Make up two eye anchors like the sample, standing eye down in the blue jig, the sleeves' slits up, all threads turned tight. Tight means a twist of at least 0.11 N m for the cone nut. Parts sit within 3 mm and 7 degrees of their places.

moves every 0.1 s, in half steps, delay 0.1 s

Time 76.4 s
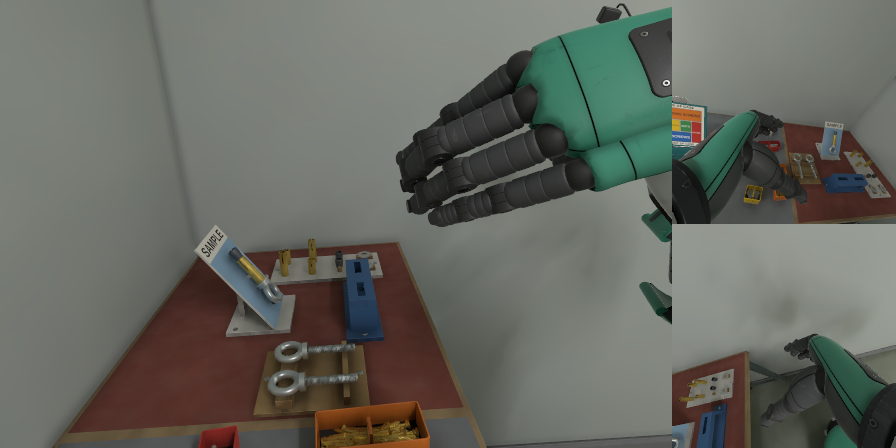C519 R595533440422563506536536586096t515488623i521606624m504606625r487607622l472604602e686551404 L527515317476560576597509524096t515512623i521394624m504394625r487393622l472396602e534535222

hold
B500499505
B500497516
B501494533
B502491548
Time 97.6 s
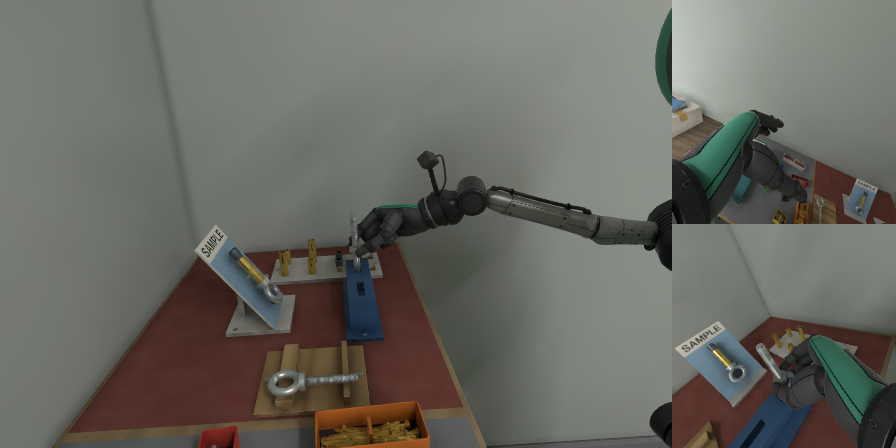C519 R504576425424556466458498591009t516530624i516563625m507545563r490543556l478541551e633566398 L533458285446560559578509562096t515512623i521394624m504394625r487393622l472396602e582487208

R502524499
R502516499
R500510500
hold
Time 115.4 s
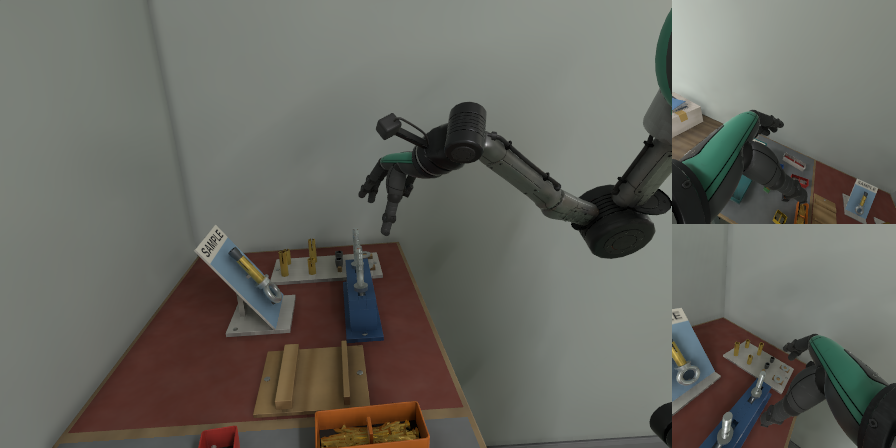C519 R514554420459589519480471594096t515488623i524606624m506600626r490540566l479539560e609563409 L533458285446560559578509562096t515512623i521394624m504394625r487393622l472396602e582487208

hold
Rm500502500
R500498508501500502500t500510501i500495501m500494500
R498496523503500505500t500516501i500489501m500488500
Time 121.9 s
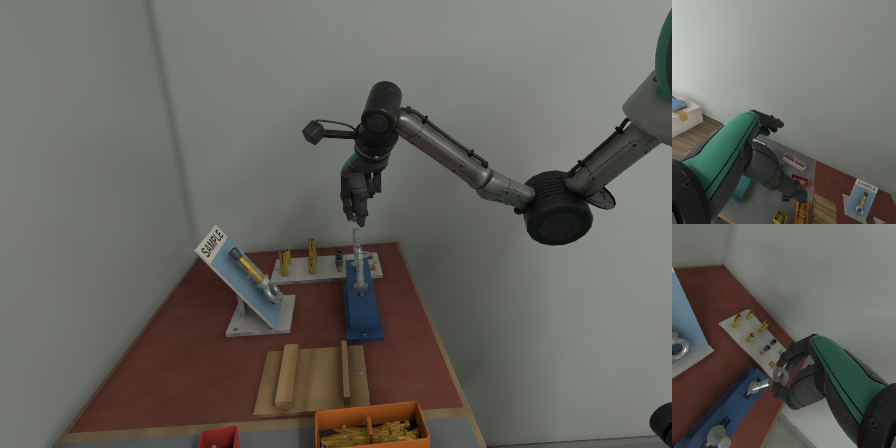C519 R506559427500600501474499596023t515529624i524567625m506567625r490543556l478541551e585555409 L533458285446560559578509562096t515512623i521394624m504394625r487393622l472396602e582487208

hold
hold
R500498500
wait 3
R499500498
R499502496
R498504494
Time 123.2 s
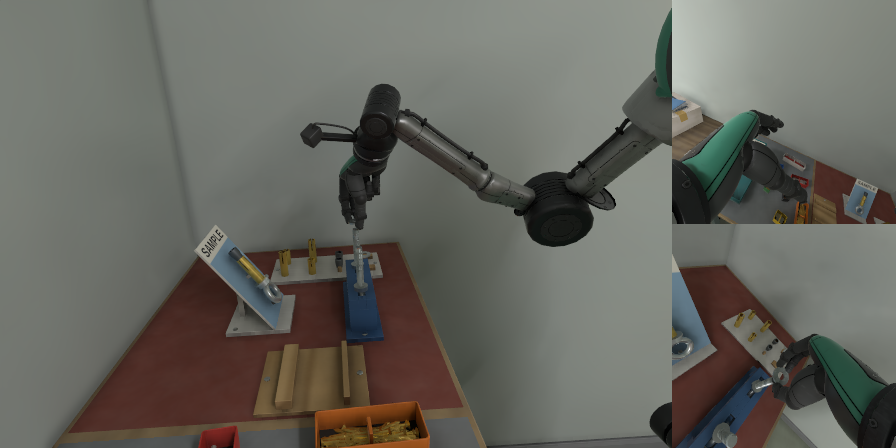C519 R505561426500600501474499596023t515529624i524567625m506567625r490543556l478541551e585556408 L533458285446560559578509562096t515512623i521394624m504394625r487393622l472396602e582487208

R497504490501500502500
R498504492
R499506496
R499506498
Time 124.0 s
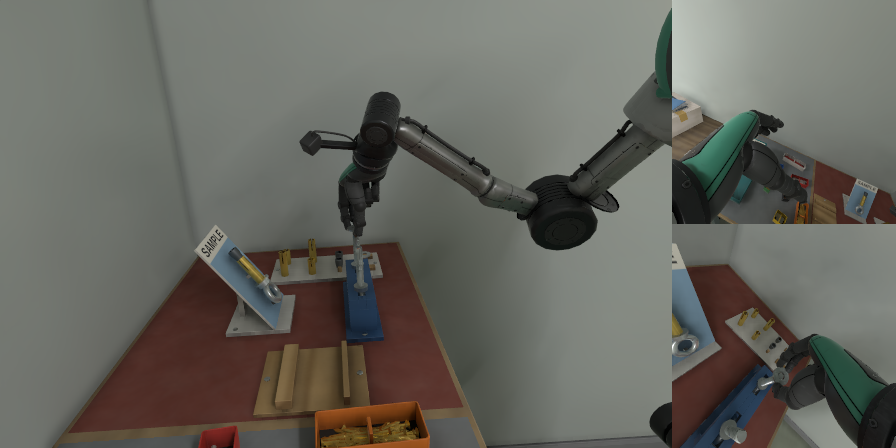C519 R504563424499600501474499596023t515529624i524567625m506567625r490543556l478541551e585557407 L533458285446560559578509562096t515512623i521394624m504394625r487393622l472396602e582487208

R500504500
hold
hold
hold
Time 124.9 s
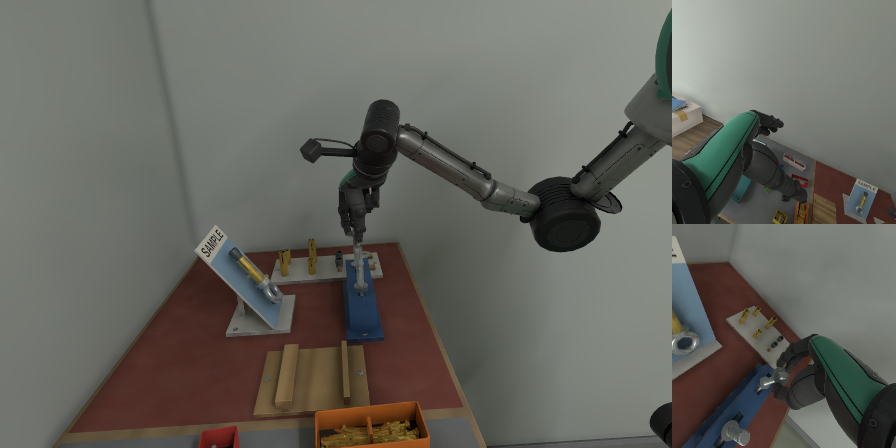C519 R504567424499600501474499596023t515529624i524567625m506567625r490543556l478541551e587558406 L533458285446560559578509562096t515512623i521394624m504394625r487393622l472396602e582487208

R502540499
R502538499
R500536500
R500530500
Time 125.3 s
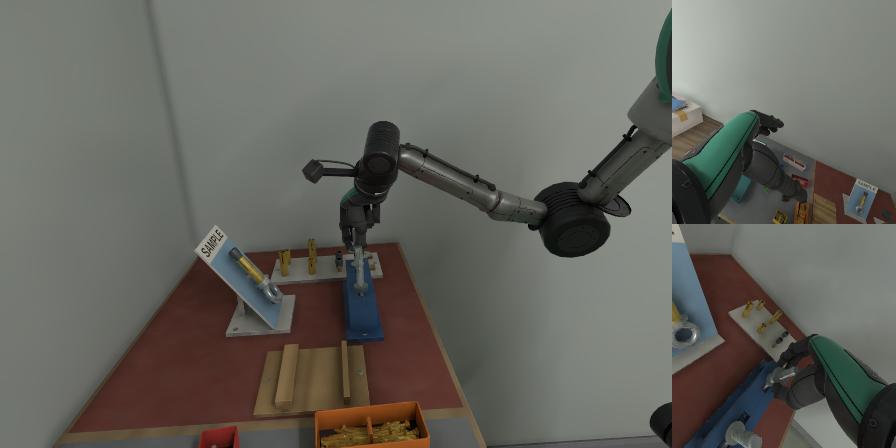C519 R504575424500600501474499596023t515529624i524567625m506567625r490543556l478541551e590560405 L533458285446560559578509562096t515512623i521394624m504394625r487393622l472396602e582487208

R500522500
R500514500
R500508500
hold
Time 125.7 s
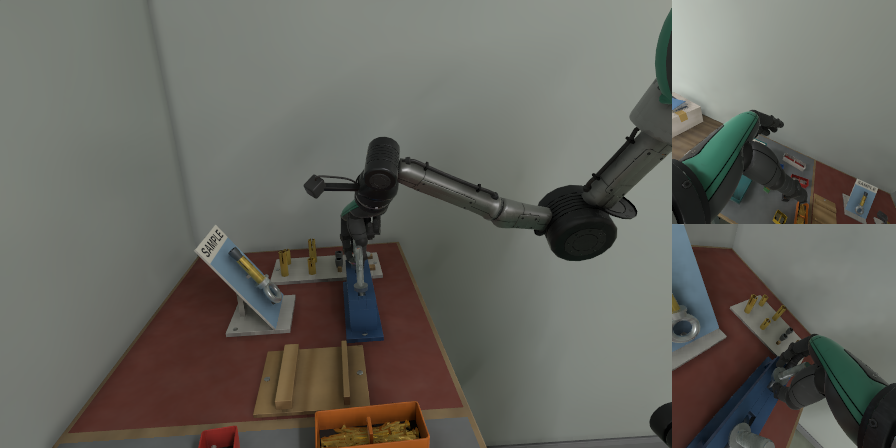C519 R504579424499600501474499596023t515529624i524567625m506567625r490543556l478541551e592561404 L533458285446560559578509562096t515512623i521394624m504394625r487393622l472396602e582487208

hold
R500500500
hold
Rt502506499i499496499m500498500
Rt501502500i500499500m500499500
Rt500499500i500501500m500501500
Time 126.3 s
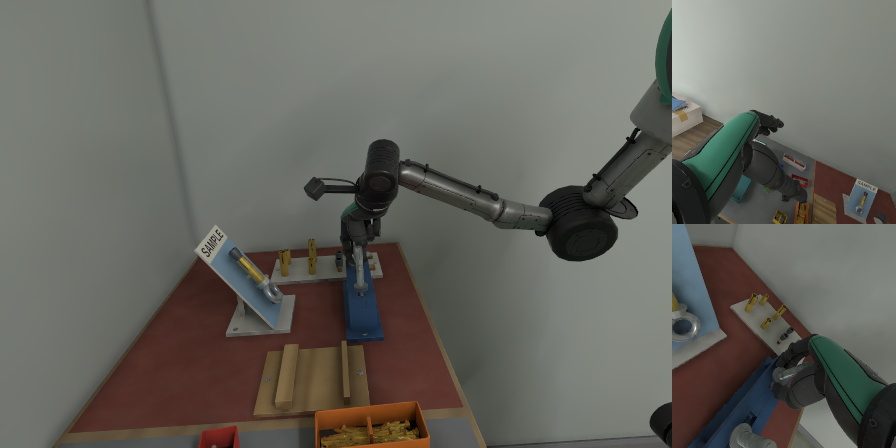C519 R504580424499600501474499596023t516529624i523567625m506567625r490543556l478541551e592561404 L533458285446560559578509562096t515512623i521394624m504394625r487393622l472396602e582487208

Rt499499500i500501500
Rt499498500i500502500m500502500
Rt500498500i500503500m500503500
Rt500497500i500504500m500504500
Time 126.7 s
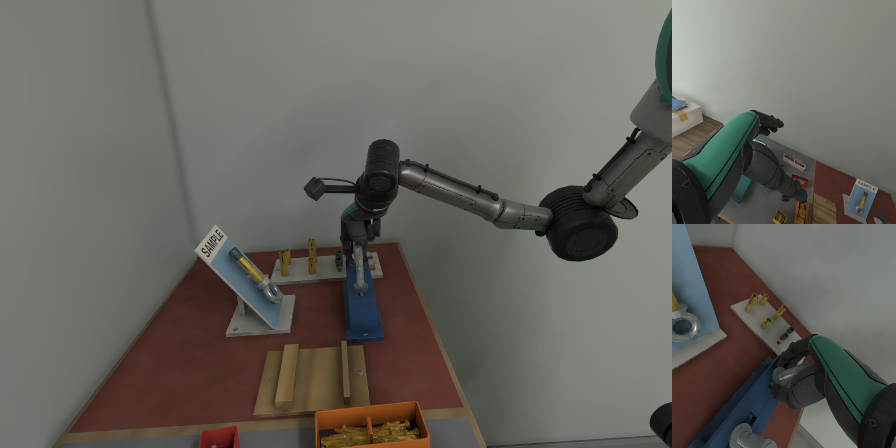C519 R504580424499600501474499596027t515527624i524569625m506569625r490543556l478541551e592561404 L533458285446560559578509562096t515512623i521394624m504394625r487393622l472396602e582487208

Rt500496500r500499502l500499503
Rt500496500r500498506
Rr500499504l501497504
Rt500498500m500501500r500497504l501499504
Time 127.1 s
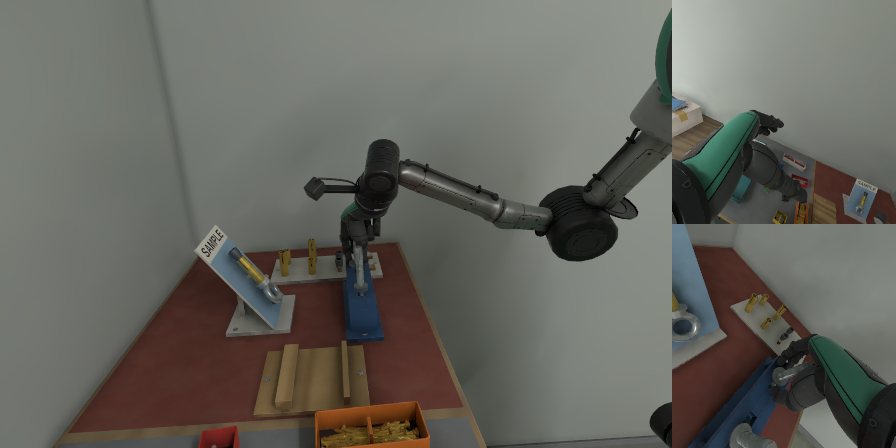C519 R504580424499600501474499596035t515523624i524573625m506572625r490541560l478540554e592561404 L533458285446560559578509562096t515512623i521394624m504394625r487393622l472396602e582487208

Rr500498504l501499504
Rl500501503
Rl500500502
Rr500501502
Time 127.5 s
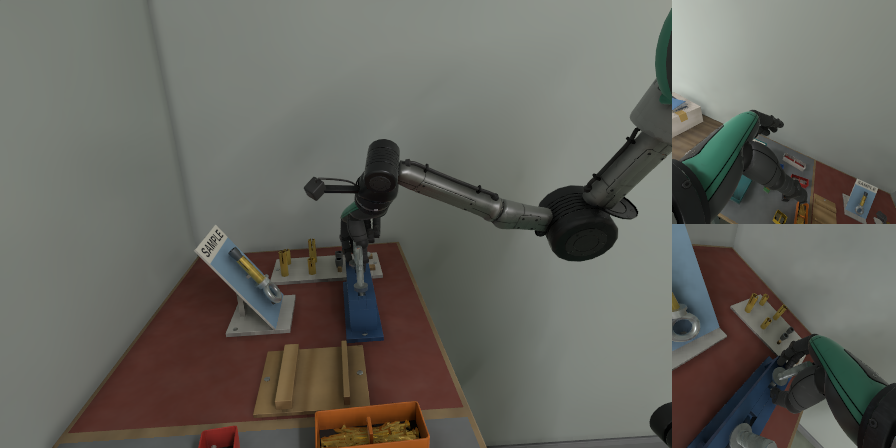C519 R504580424499600501474499596036t515521624i524573625m506573625r490539564l478539559e592561404 L533458285446560559578509562096t515512623i521394624m504394625r487393622l472396602e582487208

R502496499t500497500i500503500m500502500
R502484499
R500468500i500502500
R498442501
R501420502e471478516
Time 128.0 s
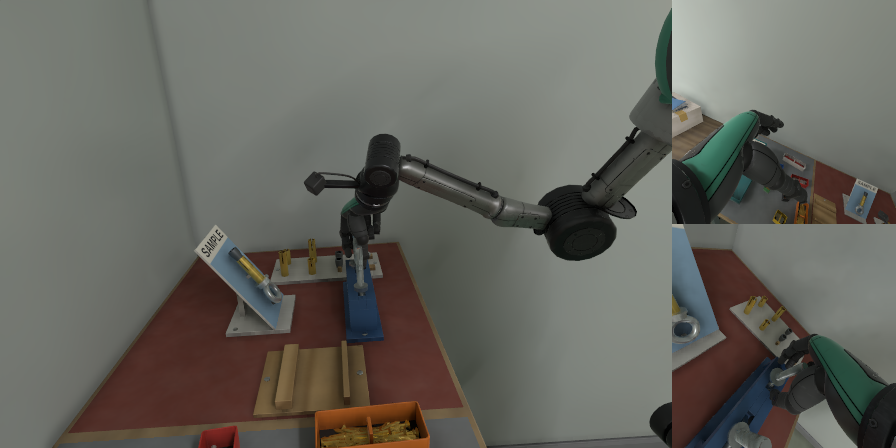C519 R504575424499600501474499596041t515519624i524575625m506575625r490540566l478539559e590560405 L533458285446560559578509562096t515512623i521394624m504394625r487393622l472396602e582487208

R502406506501500504500e473476522
R504412515504500509500
R508434539512500522500
R514460562519500534500
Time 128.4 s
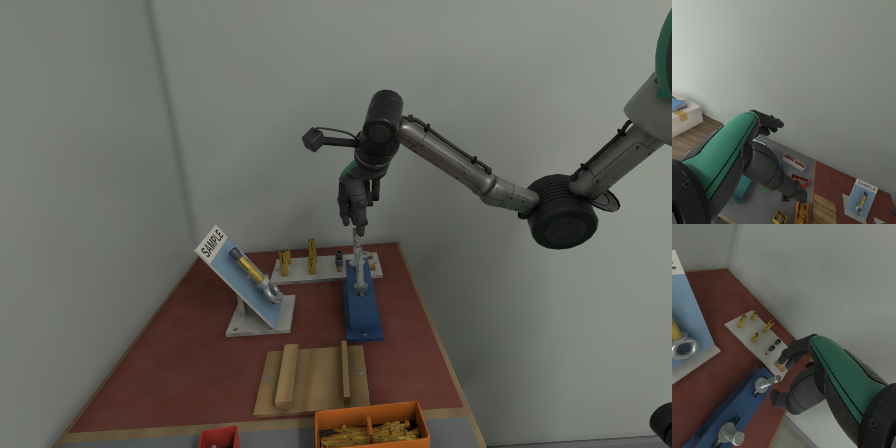C519 R504558426495600503474495596041t515519624i524575625m506575625r490540566l478539559e587556409 L533458285446560559578509562096t515512623i521394624m504394625r487393622l472396602e582487208

R518496586522500536500
R518524601519500526500
R515550606511500510500
R510568601500500494500e535494524
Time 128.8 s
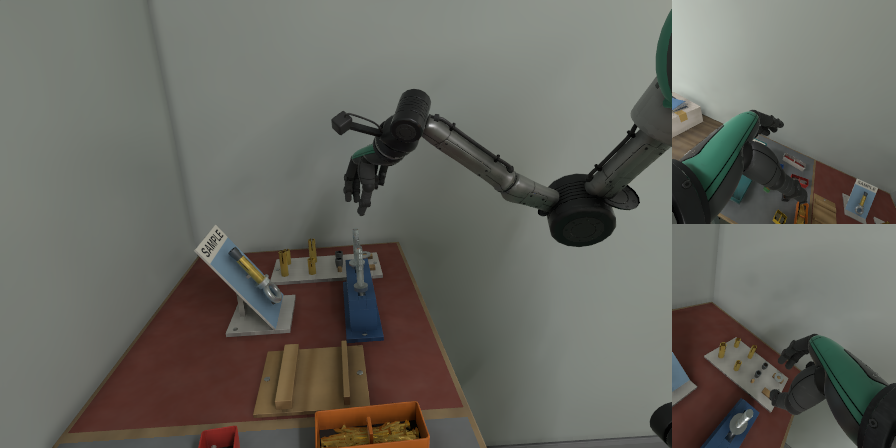C519 R507558444474595516476478595041t515519624i524575625m506575625r490540566l478539559e602559414 L534457285446560559578509562096t515512623i521394624m504394625r487393622l472396602e582487208

R505584590488500478500
R504592578482502470500
R502592562480502470500
R501584545483500474500
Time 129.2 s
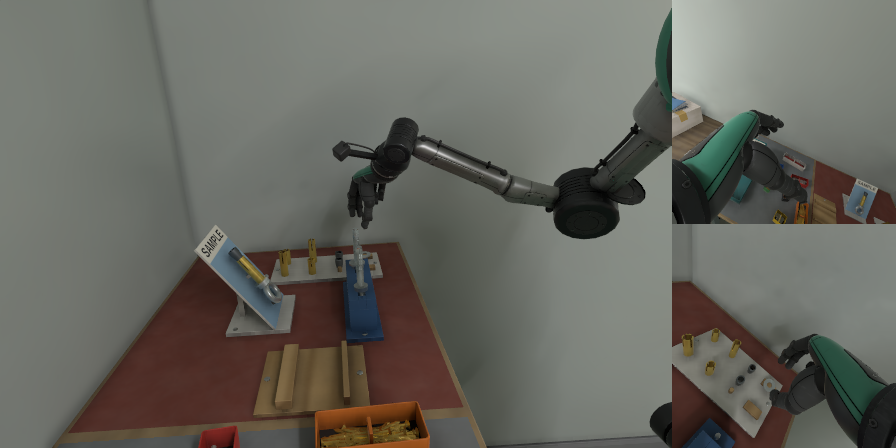C519 R508575461489599508474490596041t515519624i524575625m506575625r490540566l478539559e599556418 L533458285446560559578509562096t515512623i521394624m504394625r487393622l472396602e582487208

R501562527487500483500
R501542510494500491500
R501520502
hold
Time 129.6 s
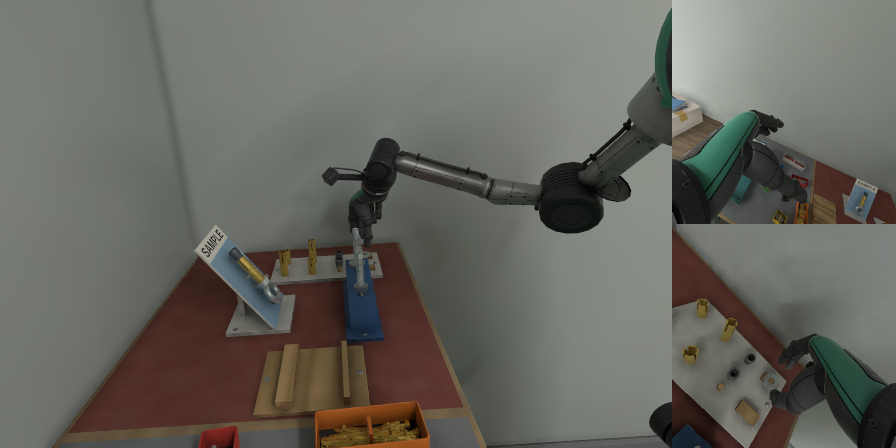C519 R509586466500600500473500596041t515519624i524575625m506575625r490540566l478539559e596555418 L533458285446560559578509562096t515512623i521394624m504394625r487393622l472396602e582487208

hold
hold
hold
R500504500
R502510501
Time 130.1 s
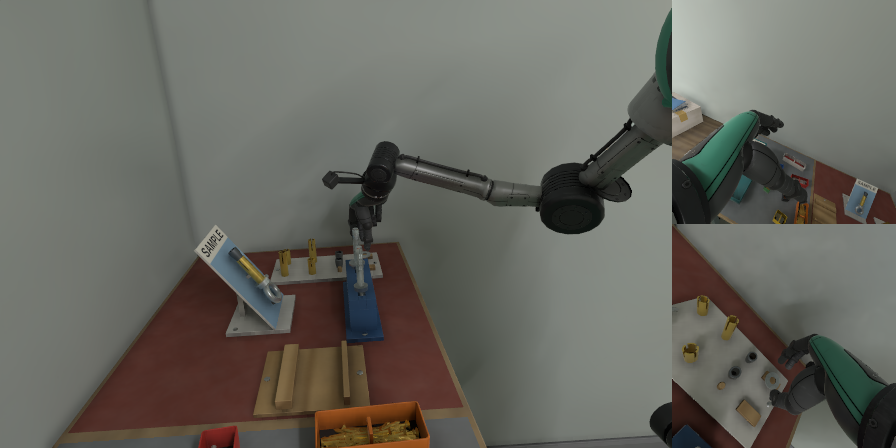C519 R509587466500600500473500596041t515519624i524575625m506575625r490540566l478539559e597555418 L533458285446560559578509562096t515512623i521394624m504394625r487393622l472396602e582487208

R502520501
R502526501
R500528500
R500526500
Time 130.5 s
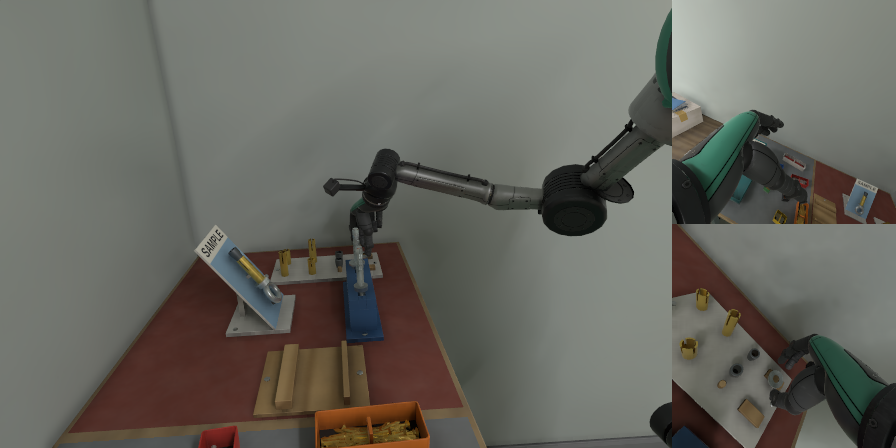C519 R509591466500600500473500596041t515519624i524575625m506575625r490540566l478539559e597556417 L533458285446560559578509562096t515512623i521394624m504394625r487393622l472396602e582487208

R500518500
R500510500
R502504499
hold
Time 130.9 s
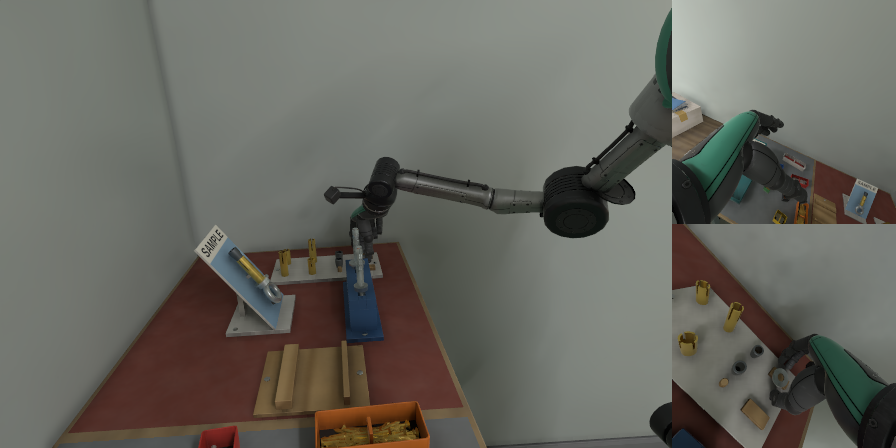C519 R509594466500600500473500596041t515519624i524575625m506575625r490540566l478539559e597556417 L533458285446560559578509562096t515512623i521394624m504394625r487393622l472396602e582487208

R500500500
hold
Rt500503500i500497500m500498500
Rt500508500i500492500m500492500
Rt500502500i500497500m500498500
Rt501505500i500498500m500498500r500500499
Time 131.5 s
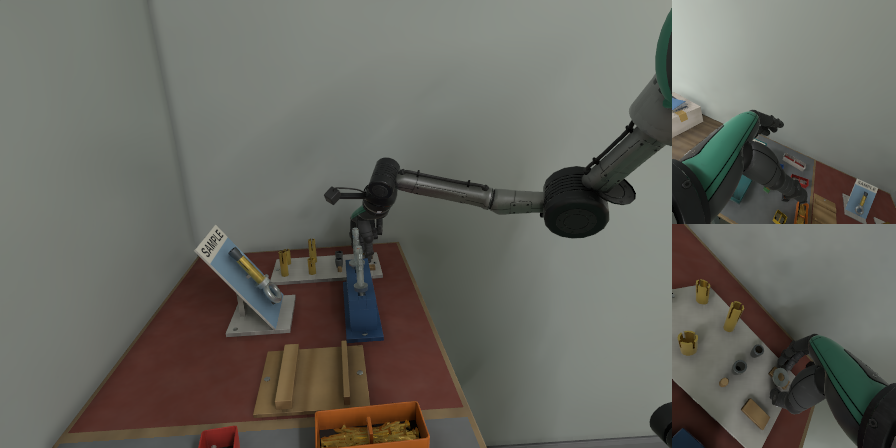C519 R509594466500600500473500596032t515523624i524571626m506570625r490540566l478539559e597556417 L533458285446560559578509562096t515512623i521394624m504394625r487393622l472396602e582487208

Rt501509499i500496499m500497499r500500497l501500497
hold
Ri499496499m500496499r500500497
Rt500505499i499496500m500496500r500500497l501501498
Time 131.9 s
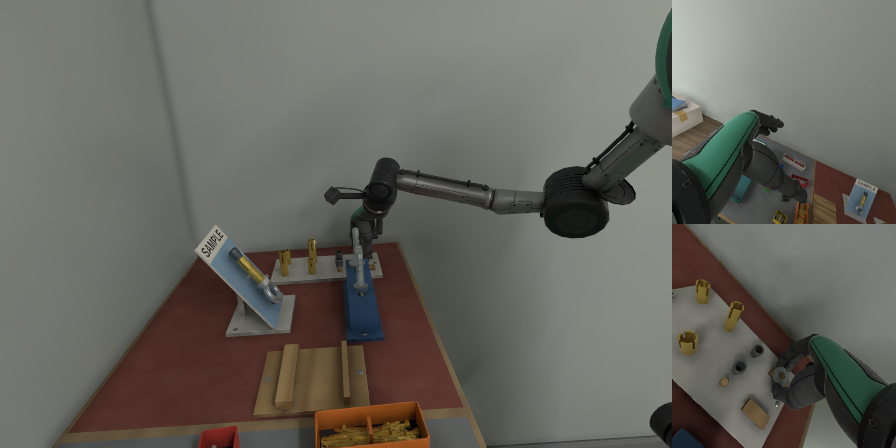C519 R509594466500600500473500596024t516529624i524568625m506568624r490540563l479539557e597556417 L533458285446560559578509562096t515512623i521394624m504394625r487393622l472396602e582487208

Rl501501498
Rt500506498i500495499r500500497l500501498
Rt500507498i500495499m500496499l500500498
R500498500r500501497l500500498
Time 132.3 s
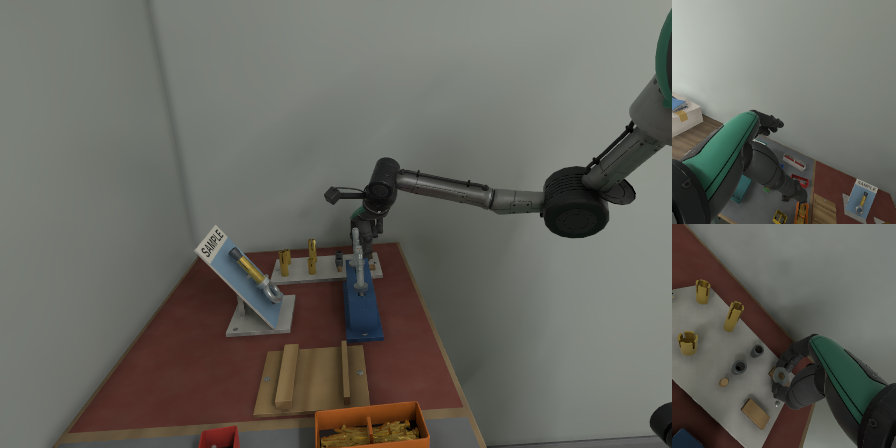C519 R509594466500600500473500596023t515529624i524567625m506567625r490540560l479540554e597556417 L533458285446560559578509562096t515512623i521394624m504394625r487393622l472396602e582487208

R500486500t501508499l500501498
R500470500
R500442494503500503500e503492512
R500420485506500507500r500501499l500501499e507492513
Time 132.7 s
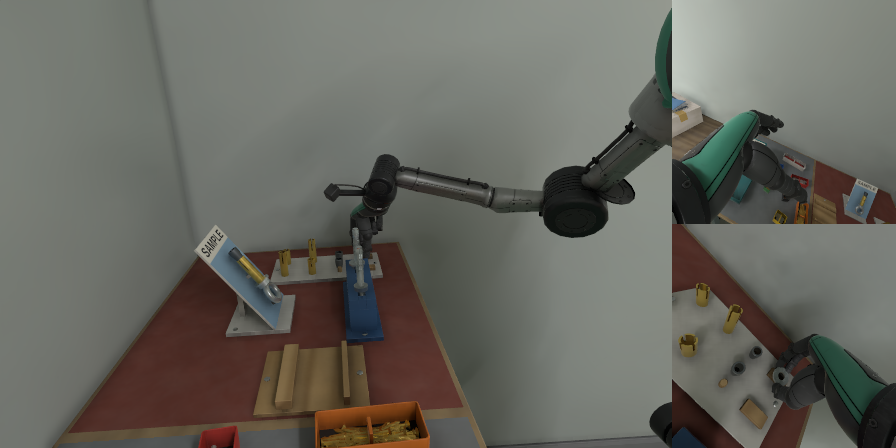C519 R509591466500600500473499596023t515529624i524567625m506567625r490541557l478541552e598555418 L533458285446560559578509562096t515512623i521394624m504394625r487393622l472396602e582487208

R501402471512500513500
R501396456516500521500
R502394444517500526500r499501499
R502398437517500526500
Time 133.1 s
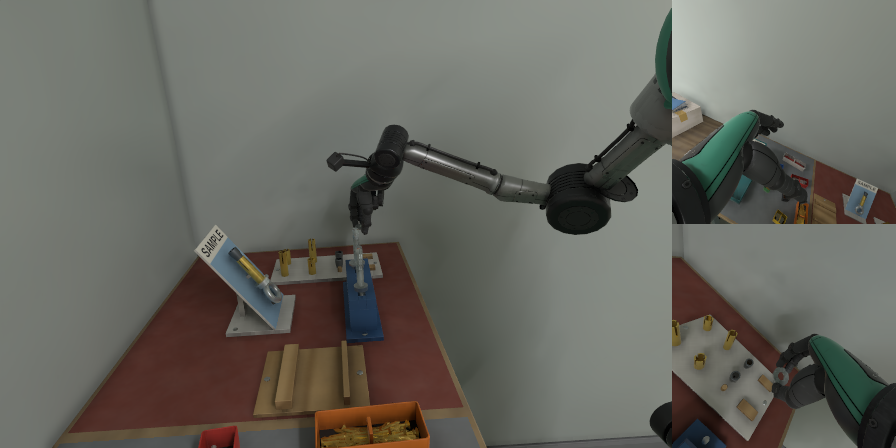C519 R509571460488599510474488596023t515529624i524567625m506567625r490542557l478542551e601556418 L533458285446560559578509562096t515512623i521394624m504394625r487393622l472396602e583487208

R499416426514500521500
R496440412508500516500e495508487
R494466396501500510500e484510479
R493486386495498503500e474512472
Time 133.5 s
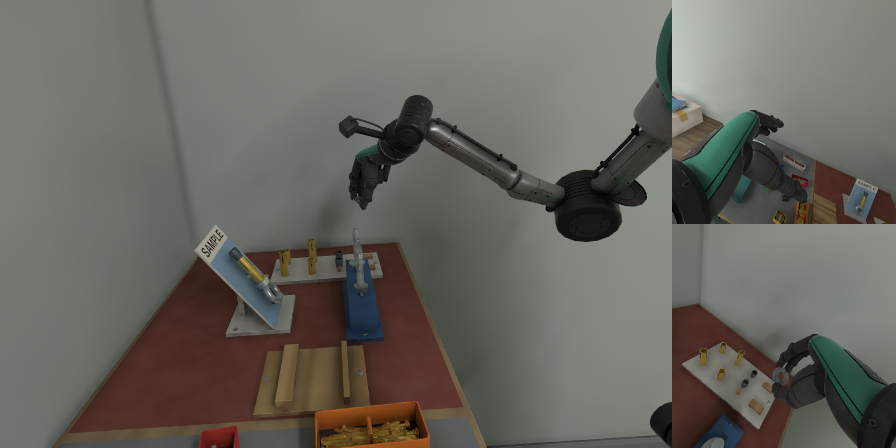C519 R508555444474595518477476594023t515529624i524567625m506567625r490542556l478542551e601558415 L533458285446560559578509562096t515512623i521394624m504394625r487393622l472396602e582487208

R491500387490498494500e464510464
R492508397489500488500e455506464
R491510409487500481500
R490516424485500475500e444504442
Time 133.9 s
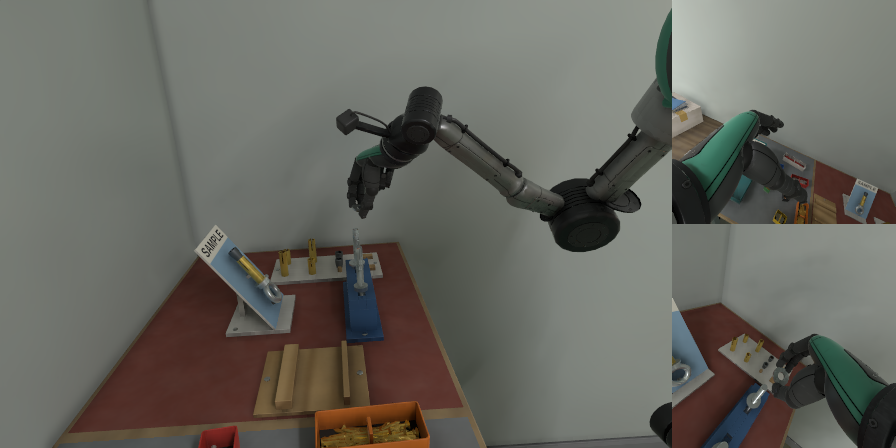C519 R507555422477597512476482595023t515529624i524567625m506567625r490542556l478542551e593560408 L533458285446560559578509562096t515512623i521394624m504394625r487393622l472396602e582487208

R489516435487500472500e442516387
R491518440487500472500e448516355
R495514450490500478500e462506378
R497510466494500485500e476498426
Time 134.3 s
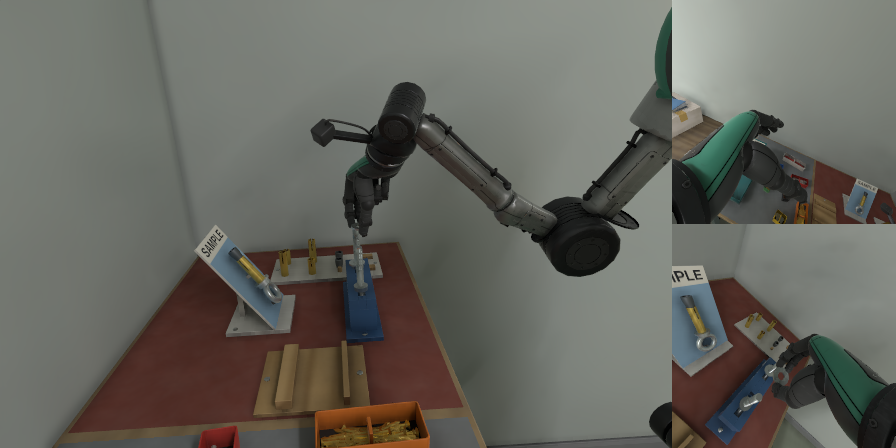C519 R506559409496600502474497597023t515529624i524567625m506567625r490542556l478542551e582562384 L533458285446560559578509562096t515512623i521394624m504394625r487393622l472396602e582487208

R500506485498500492500e491498465
hold
hold
hold
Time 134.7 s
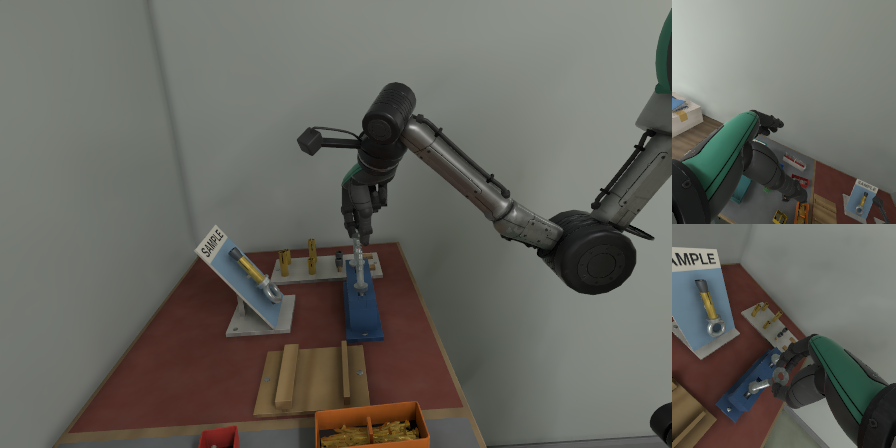C519 R506559406500600501474499597023t515529624i524567625m506567625r490542556l478542551e581562380 L533457285446560559578509562096t515512623i521394624m504394625r487393622l472396602e582487208

hold
hold
hold
hold
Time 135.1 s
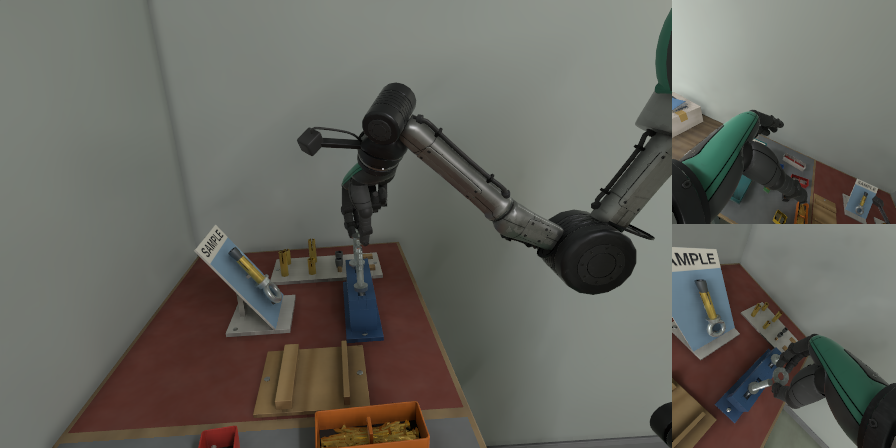C519 R506559406500600501474499597023t515529624i524567625m506567625r490542556l478542551e581562380 L533458285446560559578509562096t515512623i521394624m504394625r487393622l472396602e582487208

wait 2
R499500498
R499500496
R498502494
R498504492
R496506491
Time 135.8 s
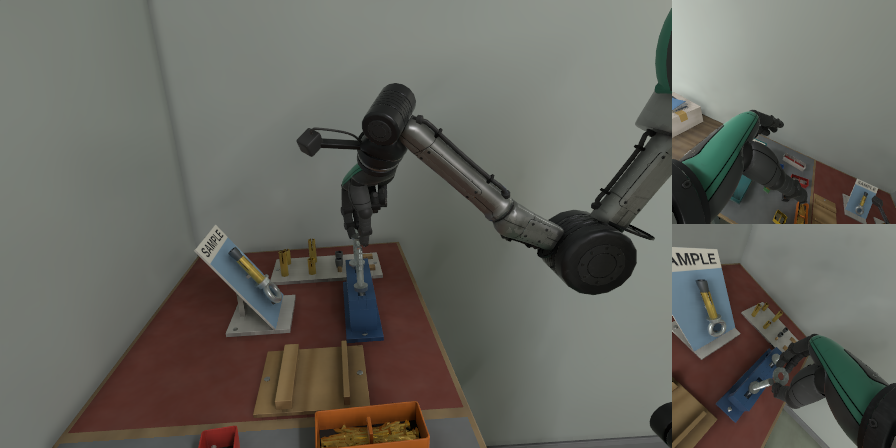C519 R506560405500600501474499597023t515529624i524567625m506567625r490542556l478542551e581562379 L533458285446560559578509562096t515512623i521394624m504394625r487393622l472396602e582487208

R496506491
R497504490
R498504492
R498504494
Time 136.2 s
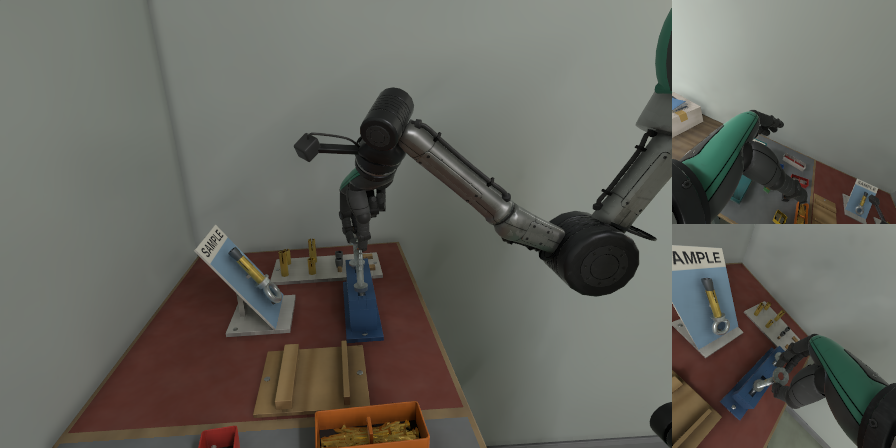C519 R505561403500600501474499597023t515529624i524567625m506567625r490542556l478542551e581562378 L533458285446560559578509562096t515512623i521394624m504394625r487393622l472396602e582487208

R499506496
R499506498
R500506500
R500504500
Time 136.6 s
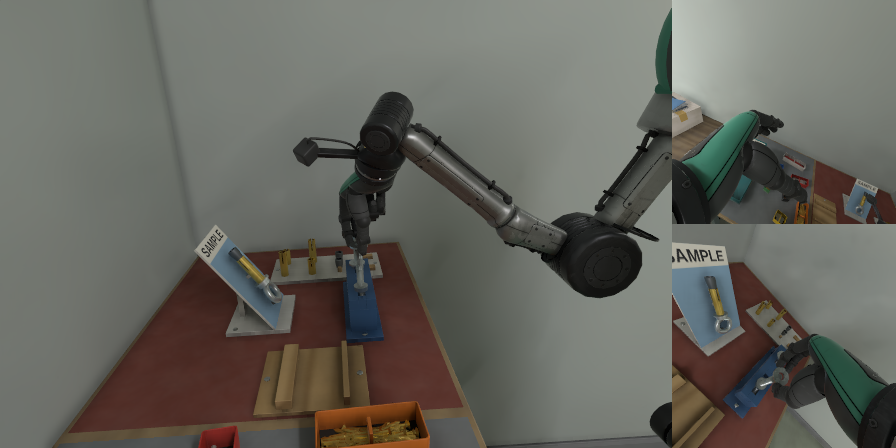C519 R504562402500600501474499597023t515529624i524567625m506567625r490542556l478542551e582562378 L533458285446560559578509562096t515512623i521394624m504394625r487393622l472396602e582487208

R500504500
R500504500t502508498r500501500
R500504500
R500504500
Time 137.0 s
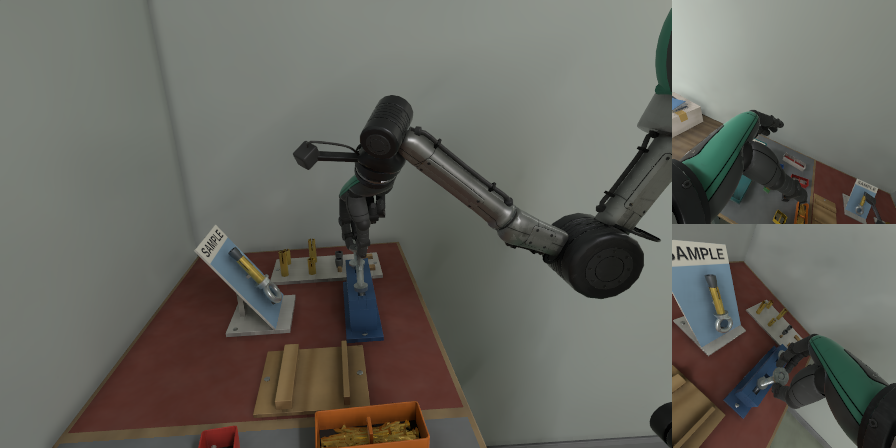C519 R504563402500600501474499597023t516529624i524567625m506567625r490543556l478542551e582562378 L533458285446560559578509562096t515512623i521394624m504394625r487393622l472396602e582487208

hold
hold
hold
R500504500
R500512500
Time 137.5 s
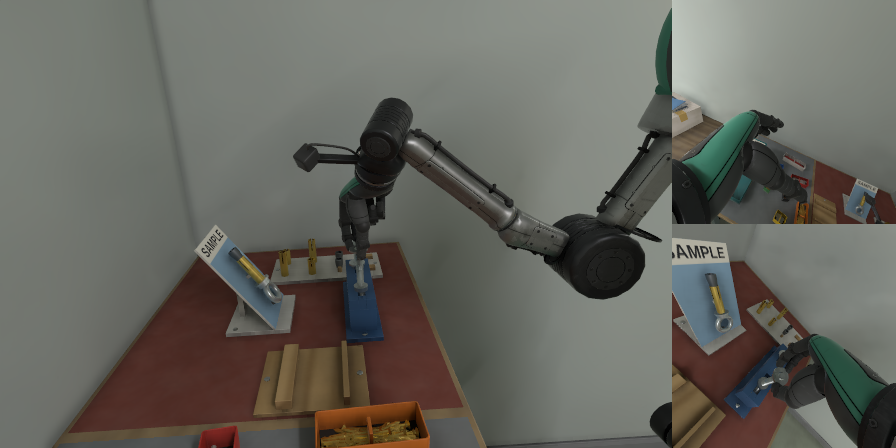C519 R504564402500600501474499597023t516529624i524567625m506566625r490543556l478542551e583562378 L533458285446560559578509562096t515512623i521394624m504394625r487393622l472396602e582487208

R502522499
R502532501
R501538502
R500538500
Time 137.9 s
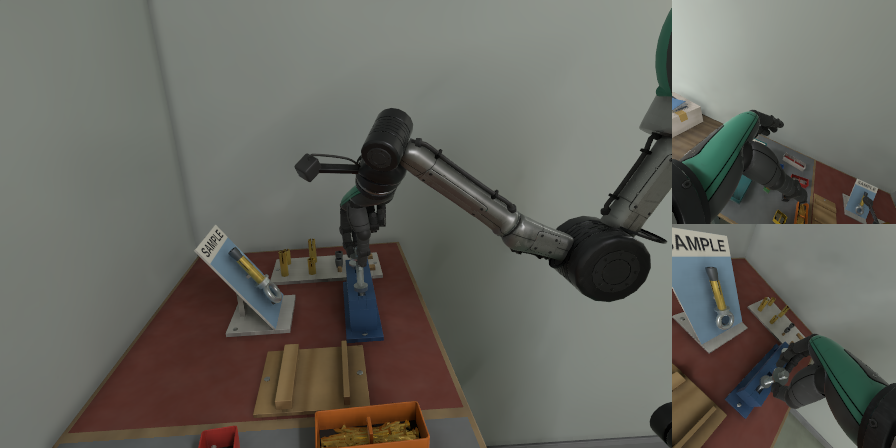C519 R505569403500600501474499597023t517529624i524567625m506566625r490543556l478542551e586564377 L533458285446560559578509562096t515512623i521394624m504394625r487393622l472396602e582487208

R500538500
R500536500
R500532500t499508498
R500522500
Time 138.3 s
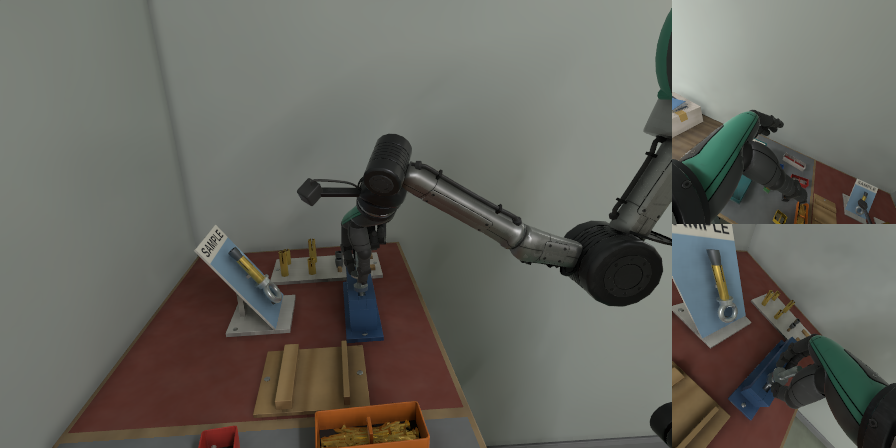C519 R504577403500600501474499597023t517529624i524567625m506566625r490543556l478542551e589565377 L533458285446560559578509562096t515512623i521394624m504394625r487393622l472396602e582487208

R500514500
R500508500
hold
hold
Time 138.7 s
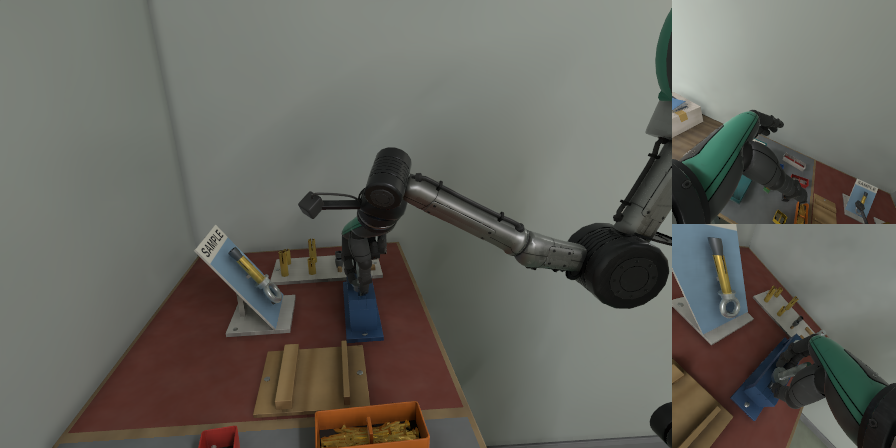C519 R504579402500600501474499597022t515529624i524567625m506566625r490543556l478542551e590566376 L533458285446560559578509562096t515512623i521394624m504394625r487393622l472396602e582487208

hold
Rt501504499i499498499m500498499
Rt501500500i500499500m500499500
Rt500499500i500501500m500501500
Rt500499500i500502500m500502500
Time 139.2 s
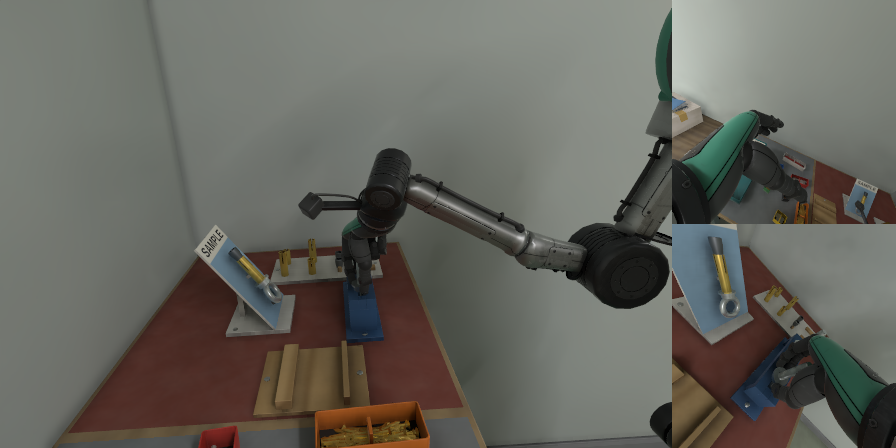C519 R504579402500600501474499597024t516528624i524568625m506567625r490543556l478542551e590566376 L533458285446560559578509562096t515512623i521394624m504394625r487393622l472396602e582487208

Rt499498500i500503500m500503500
Rt500497500i500503500m500503500
Rt500494500i500504500m500504500r500498503l501498502
Rt500495500r500497504l500499502
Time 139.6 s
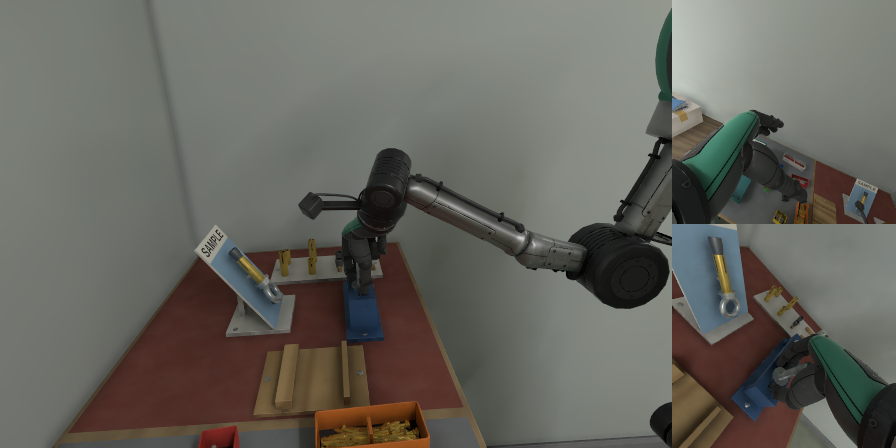C519 R504579402500600501474499597030t515525624i524571625m506570625r490543556l478542551e590566376 L533458285446560559578509562096t515512623i521394624m504394625r487393622l472396602e582487208

Ri500501500r500498507l501498506
Rl500499504
Rr500500504
Rl500500502
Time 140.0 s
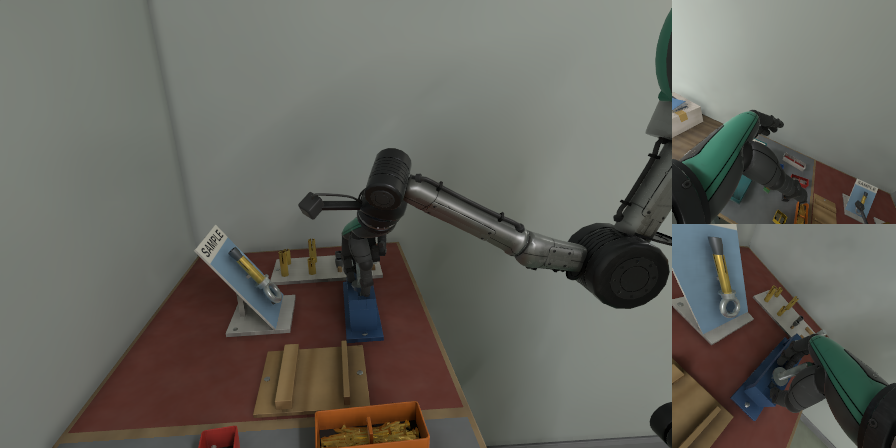C519 R504579402500600501474499597036t515521624i524573625m506573625r490540563l478539556e590566376 L533458285446560559578509562096t515512623i521394624m504394625r487393622l472396602e582487208

Rr500500502
hold
Rl501500501
R502492499t500501500i500498500m500499500r500500501l501500502
R502480499t500505499m500498499r500500499l501500501
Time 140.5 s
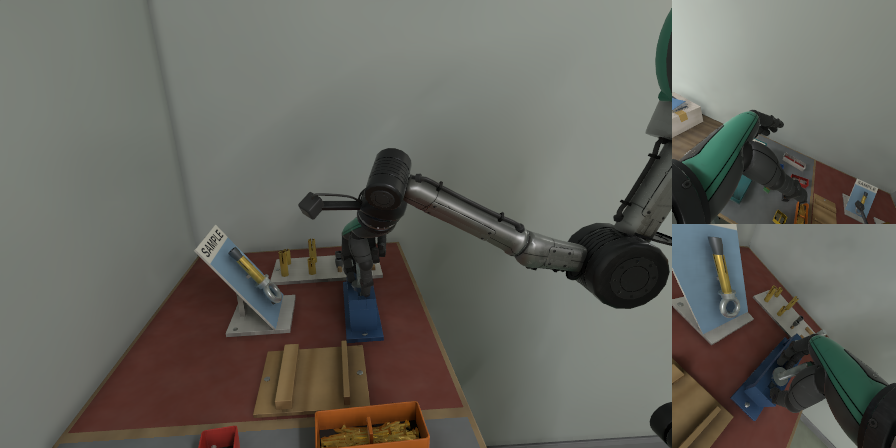C519 R504579402500600501474499597036t515521624i524572625m506573625r490540566l479539559e589566376 L533458285446560559578509562096t515512623i521394624m504394625r487393622l472396602e582487208

R500458500t500502500i500498500m500498500r500500501l500500501
R500434500t500501500m500499500r501500500
R499416502501500502500t500504500i500497500m500498500r500500499l500500499
R497410505501498504500t500499500i500499500m500501500r499500500l500499500
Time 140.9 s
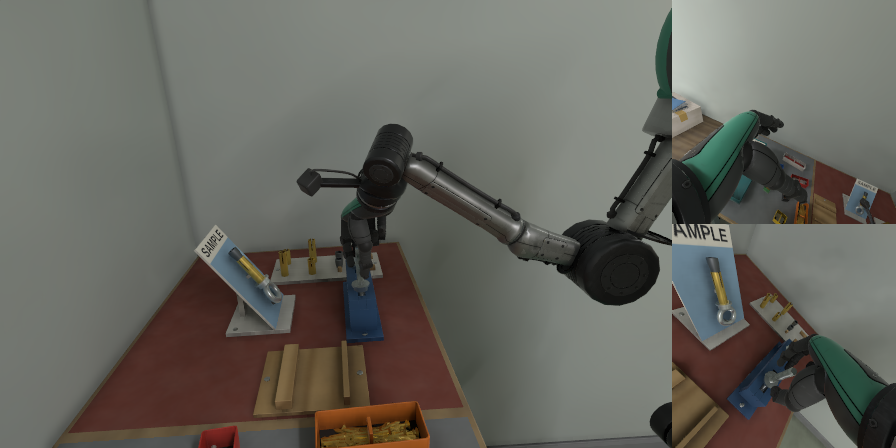C519 R504567403500600501474499597031t515524624i524570625m506570625r490540566l479539560e585563377 L533458285446560559578509562096t515512623i521394624m504394625r487393622l472396602e582487208

R493418520505494511500t500503500i500497500m500498500r500500499l500500499e473486524
R485438545510490524500t499500500i500499500r500500501l500500501
R478462574515486533500t500502500i500498500m500499500l501500500
R470480597518480537500t500499500i500501500m500499500e544512573
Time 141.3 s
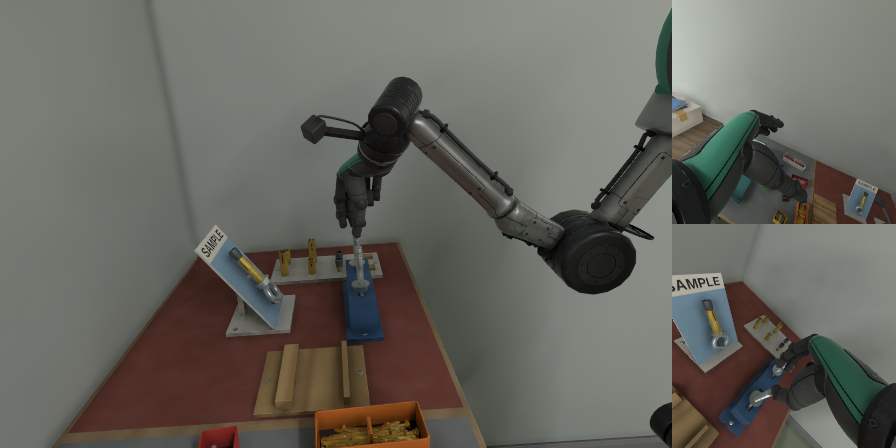C519 R501554411485599507469489594027t515526624i524567625m506569625r490540566l479539560e583563383 L533458285446560559578509562096t515512623i521394624m504394625r487393622l472396602e582487208

R462492609520478530500i500501500e544506588
R458498614519478518500e529494581
R458506614514478507500
R457510613513478501500
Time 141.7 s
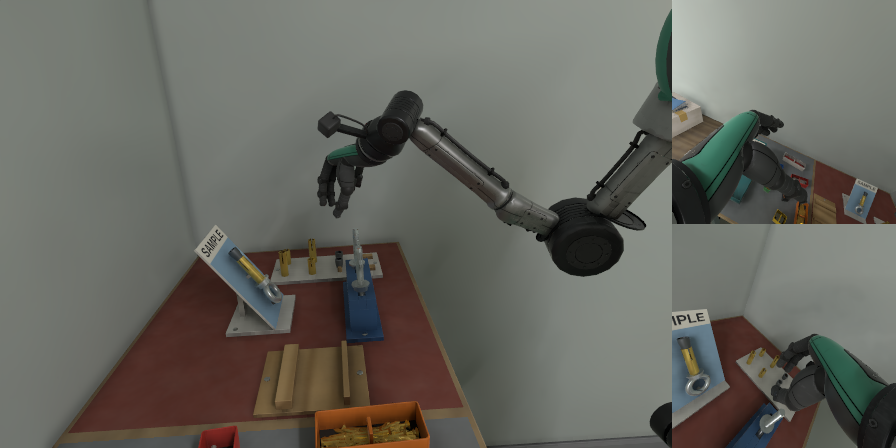C519 R492553434471594515457473586028t515525624i524568625m506568625r490540566l479539559e588562398 L534457286446560559578509562096t515512623i521394624m504394625r487393622l472396602e583487208

R459522604506480492500
R461540595498482484500
R463558588491482475500
R464572582488484468500
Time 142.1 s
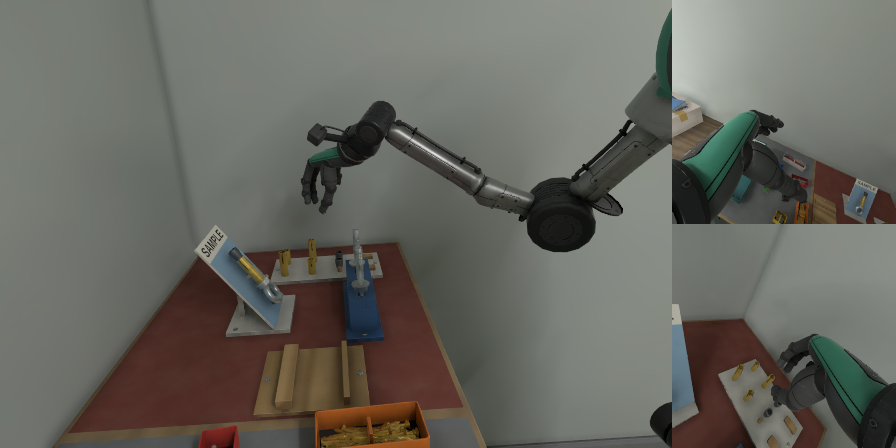C519 R484561453479597511443479579028t515525624i524568625m506568625r490540566l479539559e584555408 L533458285446560559578509562096t515512623i521394624m504394625r487393622l472396602e583487208

R467574571485486467500
R473572557487490472500
R483560538491492482500
R492544519496496491500
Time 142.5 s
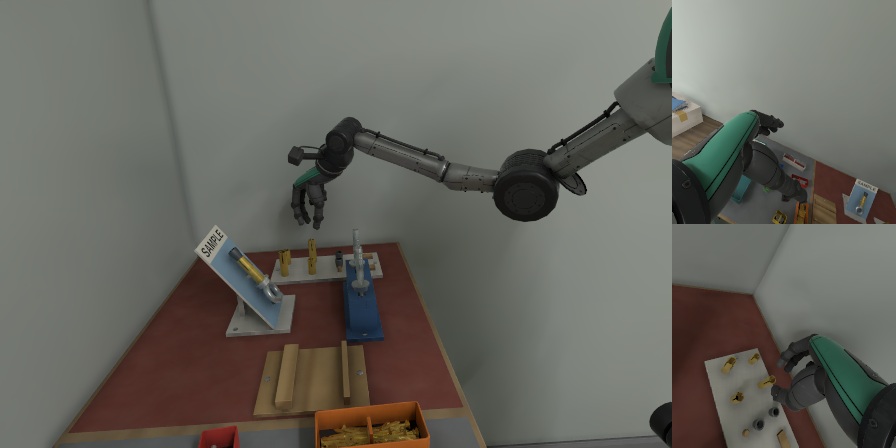C519 R479575465499600501434498575028t515525624i524568625m506568625r490540566l479539559e573544413 L533458285446560559578509562096t515512623i521394624m504394625r487393622l472396602e583487208

R500526506
R501512502500500500500
hold
hold
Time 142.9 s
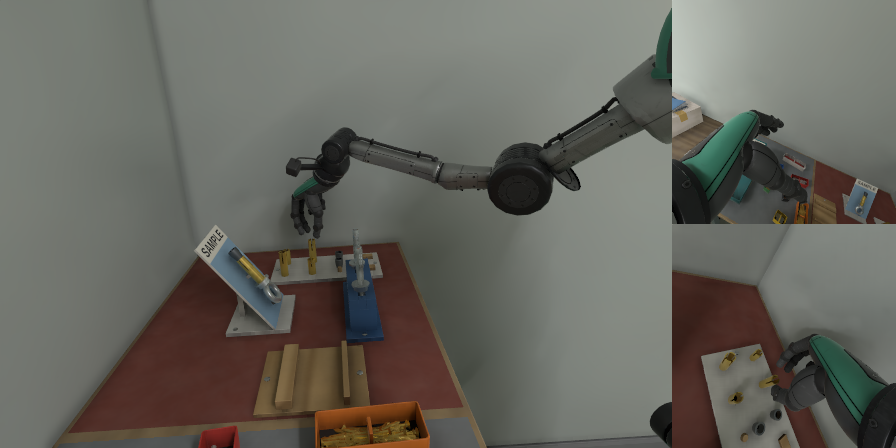C519 R479578466500600501434499575028t515525624i524568625m506568625r490540566l479539559e573543413 L533458285446560559578509562096t515512623i521394624m504394625r487393622l472396602e583487208

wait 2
R501504498
R501510498
R501520498
R499528498
